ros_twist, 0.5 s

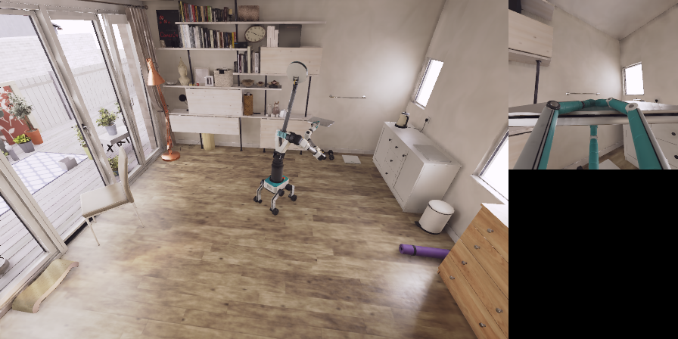R 722 -103 1071, 94 6 34, 23 -85 -48, 12, tips 0 0 197, 2 6 198, -26 16 198. Base. Camera -2005 -1625 2214, 59 60 -54, 72 -70 0

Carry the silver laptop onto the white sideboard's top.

twist: {linear: {x: 0.001, y: 0.000, z: 0.000}, angular: {x: 0.00, y: 0.00, z: 0.00}}
gripper: {position: 0.035}
thumb: {thumb_x: 0.000, thumb_y: 0.000, thumb_z: 0.000}
index: {index_x: 0.000, index_y: 0.000, index_z: 0.000}
middle: {middle_x: 0.000, middle_y: 0.000, middle_z: 0.000}
cmd_vel: {linear: {x: 0.076, y: 0.034}, angular: {z: -0.056}}
